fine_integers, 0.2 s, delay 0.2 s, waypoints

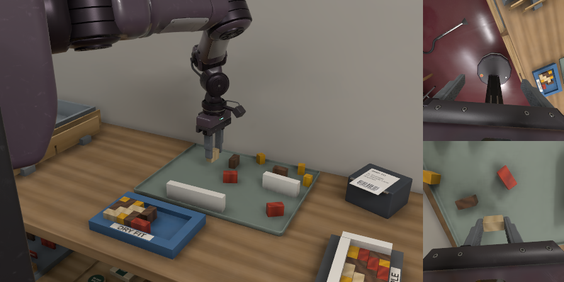R 366 -637 925, 0 0 -100, -41 91 0, 39. L 374 41 1257, 0 0 -100, 0 -100 0, 110. Base. Camera -606 -36 1470, 78 -48 -41, -52 -86 1
36564,-63692,92483,-6612,30683,-33,3947,37368,4120,125656,-31383,-10,47,11000,0,0,0

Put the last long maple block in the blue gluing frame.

33371,-58336,95747,-13315,28491,-38,3469,37309,4175,125678,-31398,-10,21,11000,13,-12,6
